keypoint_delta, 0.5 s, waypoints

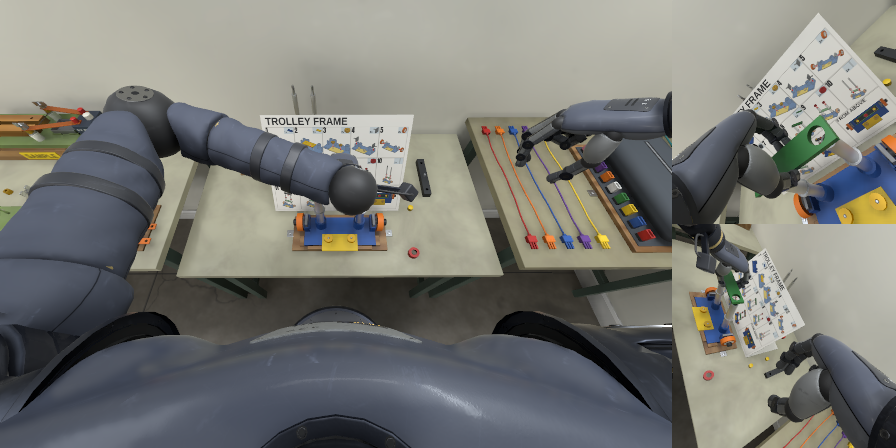R 350 309 268, 0 100 0, -65 0 76, 37, tips 15 21 125, 24 72 126, 7 72 126, -10 40 66, -21 39 59. L 13 460 336, -14 98 16, -2 16 -99, 32, tips 16 -22 124, 24 -70 125, 7 -70 125, -10 -43 56, -22 -42 51. Base. Head 0 63. Camera 692, 0 89 45, 100 0 0

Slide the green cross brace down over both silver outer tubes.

R499500500498500504503500497t500500500i500499500m500500500l501500499 L504505493498498520496500491t501474493i499512497m499513496r500500500l500500500 B500500500
